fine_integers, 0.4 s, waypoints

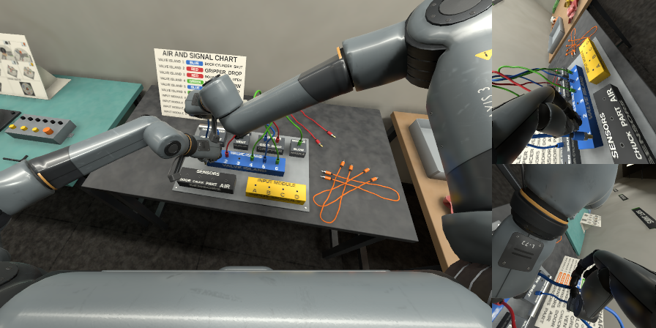R 586 122 279, 53 -18 -83, 33 94 0, 0, tips 17 36 108, 24 51 109, 6 45 63, -14 42 56. L 505 128 152, 36 17 -92, -24 97 9, 0, tips 14 -47 123, 24 -50 125, 6 -52 125, -13 -48 121. Base. Head 0 57. Camera 120 0 715, 54 0 -84, 0 -100 0
58595,12234,27939,4287,25191,-1260,0,1724,3555,10807,2427,5098,10899,560,4483,6341,-1352,4242,5622,50464,12822,15175,-3110,27345,1857,0,1419,-4653,12284,2370,-4978,12473,560,-5181,12533,-1262,-4764,12095,0,0,0,-6,9994

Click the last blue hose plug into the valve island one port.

58585,12215,27949,4285,25194,-1262,26,1836,4298,10450,2432,4450,10498,560,4485,6333,-1340,4229,5640,49009,11940,18332,-3073,27280,1993,866,1749,-3095,12283,2528,-6468,12500,560,-6509,12471,-1421,-6613,12152,4,3,3,-5,9988
